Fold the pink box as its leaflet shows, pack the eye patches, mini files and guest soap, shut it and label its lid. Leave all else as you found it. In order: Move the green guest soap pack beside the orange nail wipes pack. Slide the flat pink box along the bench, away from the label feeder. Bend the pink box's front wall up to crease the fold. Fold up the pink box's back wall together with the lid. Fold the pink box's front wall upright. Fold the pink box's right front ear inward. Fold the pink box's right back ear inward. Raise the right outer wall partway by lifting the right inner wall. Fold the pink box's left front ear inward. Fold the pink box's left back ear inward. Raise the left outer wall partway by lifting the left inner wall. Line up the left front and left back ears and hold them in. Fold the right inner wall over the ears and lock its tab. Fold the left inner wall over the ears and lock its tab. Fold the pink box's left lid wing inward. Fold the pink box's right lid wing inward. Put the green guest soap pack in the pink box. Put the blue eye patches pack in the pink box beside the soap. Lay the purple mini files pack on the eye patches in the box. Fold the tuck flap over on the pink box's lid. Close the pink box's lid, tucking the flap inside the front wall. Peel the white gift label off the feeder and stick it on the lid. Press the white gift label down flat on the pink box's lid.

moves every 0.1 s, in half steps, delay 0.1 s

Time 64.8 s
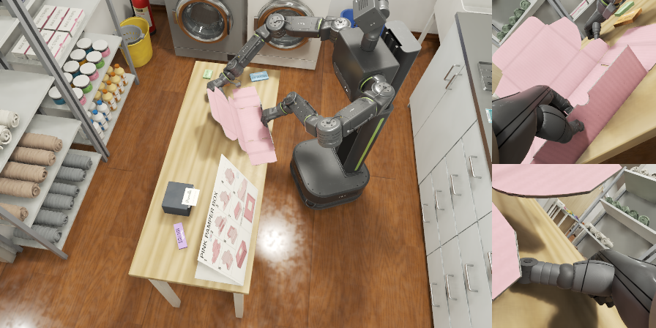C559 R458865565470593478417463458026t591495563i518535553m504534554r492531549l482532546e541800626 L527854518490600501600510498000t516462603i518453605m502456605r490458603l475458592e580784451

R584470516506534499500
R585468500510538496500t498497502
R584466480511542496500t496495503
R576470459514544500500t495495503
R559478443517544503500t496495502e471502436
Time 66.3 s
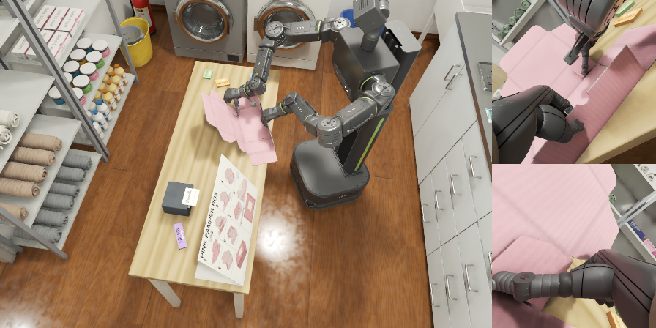C559 R477860552465593509406465497034t584488568i517535553m504534554r492531549l482532546e540805617 L527854518490600501599510499000t516462603i518453605m502456605r490458603l476458592e580784451

R497462565489476496500e524464595
R481468568487474494500t499500500i501500500
R475472569487476494500 L502514498
R488468573489488496500
R513458577492506499500
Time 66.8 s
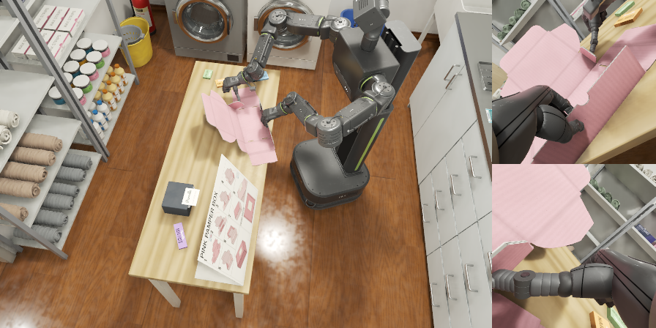C559 R476854565467594497407467485034t585488567i518535553m504534554r492531549l482532546e544800633 L527854518490600501600510499000t516462603i518453605m502456605r490458603l476458592e580784451

R528458568496516503500
R526470544
hold
R505496507
hold
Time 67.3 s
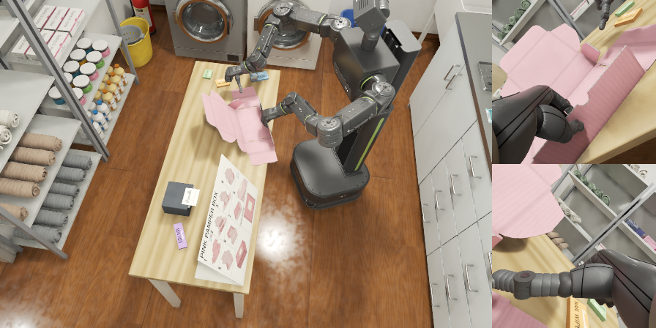C559 R479848575466594497407465492034t584488567i518535553m504534554r492531549l482532546e549797644 L527854518490600500600510499000t516462603i518453605m502456605r490458603l476458592e580784451

hold
R500500500500502500500
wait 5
R500500498
hold
hold
Rt503498496
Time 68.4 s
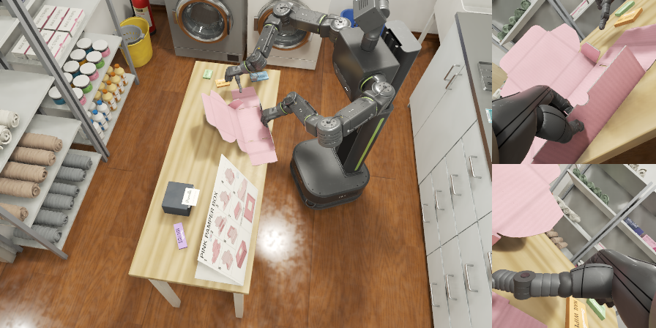C559 R479848575466594497406465493034t584488567i518535553m504534554r492531549l482532546e549797644 L527854518490600500600510499000t516462603i518453605m502456605r490458603l476458592e580784451

Rt505505498
Rt504511501
Rt502509501
Rt501506501
hold
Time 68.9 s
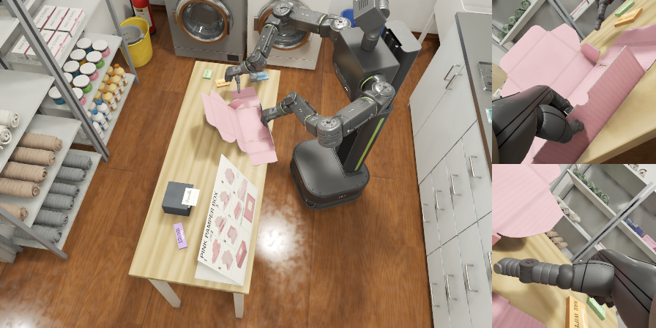C559 R479848575466594497406465493023t590499567i518535553m504534554r492531549l482532546e549797644 L527854518490600500600510499000t516462603i518453605m502456605r490458603l476458592e580784451

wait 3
R514500536501496504500 L502506498
R528500572499492508500e552490568 L504498499500500500500e500490502
R542500604498488512500 L504492499e499488504
R548502614498486512500 L506484501e500488502
R543516612498488512500 L506478501498500500500e500486502
